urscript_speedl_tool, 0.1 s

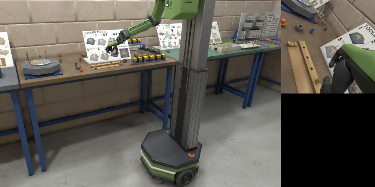R -238 510 1953, -9 99 13, -95 -13 30, 16, tips 17 25 107, 17 69 108, 7 43 74, -10 40 66. Base. Camera 1472, 1 41 91, 100 -3 0

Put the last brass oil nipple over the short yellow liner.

speedl(in_tool([-0.018, 0.005, 0.112, 0.15, 0.05, 0.39]), a=5)
rq_move(213)
set_thumb([0.000, 0.000, 0.000])
set_index([0.000, 0.000, 0.000])
set_middle([0.000, 0.000, 0.000])
set_ring([0.000, 0.000, 0.000])
set_base([0.000, 0.000, 0.00])
